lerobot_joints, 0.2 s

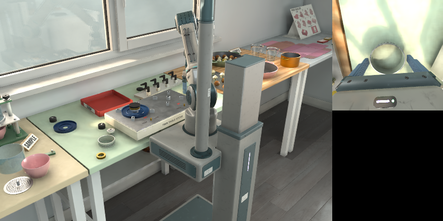R joints 29 41 -18 98 17 45 -65, 455 -359 25, -1 1 -100, -17 98 1, 110. Torso joints 481. Base. Camera -801 1013 795, 66 -61 -44, -69 -73 -1
{"j1.pos": 29.1, "j2.pos": 41.0, "j3.pos": -18.2, "j4.pos": 97.6, "j5.pos": 16.7, "j6.pos": 44.9, "j7.pos": -65.1, "grip.pos": 100, "t1.pos": 481.5, "forward.pos": 0.0, "left.pos": 0.0, "turn_left.pos": 0.0}

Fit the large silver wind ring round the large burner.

{"j1.pos": 29.1, "j2.pos": 41.0, "j3.pos": -18.2, "j4.pos": 97.6, "j5.pos": 16.7, "j6.pos": 44.9, "j7.pos": -65.1, "grip.pos": 100, "t1.pos": 481.4, "forward.pos": 0.0, "left.pos": 0.0, "turn_left.pos": 0.0}
